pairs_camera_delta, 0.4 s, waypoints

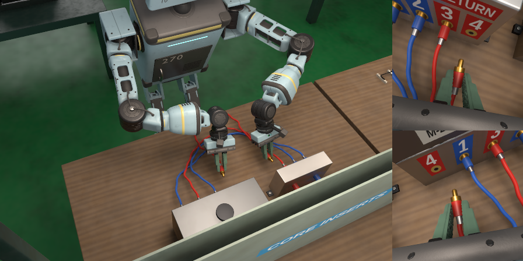R 98 145 1263, 9 95 31, -97 15 -17, 16. L 291 98 1315, 19 84 50, -86 39 -33, 16. Base. Camera 2015, 3 -59 -81

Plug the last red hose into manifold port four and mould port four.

R: position x=+30 y=+42 z=-2 rotation rx=+0.3 ry=-6.4 rz=-9.2 grip=-16 | L: position x=+10 y=+32 z=-3 rotation rx=-0.5 ry=+3.5 rz=+4.8 grip=-16 | base forward=+0 left=+0 turn_left=+0.0
